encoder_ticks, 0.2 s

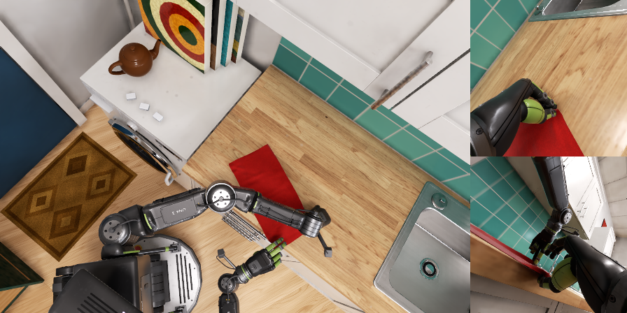R joints 62 15 -94 98 -48 -64 105, 551 111 935, 84 38 -40, 35 18 92, 47, tips 15 16 124, 24 78 125, 6 78 125, -10 40 66, -21 39 60. L joints 100 14 -110 45 88 -64 54, 698 161 927, -12 -9 -99, -93 -33 14, 0, tips 15 -38 126, 24 -49 125, 8 -50 127, -10 -43 56, -22 -42 51. Torso joints 352. Camera 279 129 2083, 14 28 -95, 98 -14 10
2756,2220,975,3160,1505,1325,3240,47,15,16,124,24,78,125,6,78,125,-10,40,66,-21,39,60,3184,2208,793,2556,3046,1318,2665,0,15,-38,126,24,-49,125,8,-50,127,-10,-43,56,-22,-42,51,352

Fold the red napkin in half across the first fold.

2779,2217,973,3164,1568,1324,3218,47,15,16,124,24,77,126,6,78,125,-10,40,66,-21,39,60,3184,2208,793,2556,3047,1319,2665,0,16,-57,119,21,-42,123,6,-41,122,-10,-43,56,-21,-41,51,351
